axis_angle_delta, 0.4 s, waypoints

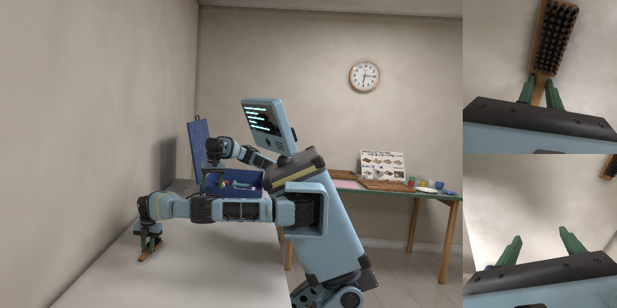R 471 -183 240, 0 0 -100, 86 51 0, 76. L 670 133 16, -1 -1 -100, -100 -1 1, 23. Base. Camera 152 1380 662, 14 -98 -16, -99 -16 6

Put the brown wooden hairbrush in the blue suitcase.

left position: -0.3 0.1 2.2; gripper: 1.7
base: 0.0 0.0 0.0
